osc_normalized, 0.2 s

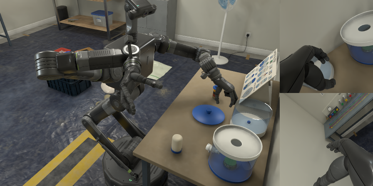R 375 -466 531, 95 -28 -16, -31 -92 -22, 96, tips 15 -12 123, 21 106 124, 4 106 125, -13 107 122, -28 104 102. L 543 70 212, 14 -12 -98, -99 6 -14, 52, tips 15 -13 125, 23 -80 126, 6 -80 125, -10 -40 66, -22 -39 60. Base. Camera 666 -968 940, -44 70 -56, 86 51 -3

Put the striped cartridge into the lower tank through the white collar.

[-0.002, 0.001, 0.001, 0.000, 0.000, 0.000, -1.00, 0.000, 0.000, 0.000, 0.000, 0.000, 0.000, 0.000, 0.000, 0.000, 0.000, 0.000, 0.000, 0.000, 0.000, 0.000, -0.091, 0.280, -0.039, -0.025, -0.039, 0.189, -0.04, -0.003, 0.041, 0.006, 0.000, -0.023, 0.003, 0.000, -0.022, 0.005, 0.000, 0.000, 0.000, 0.003, 0.000, 0.006, 0.000, 0.000, 0.000]
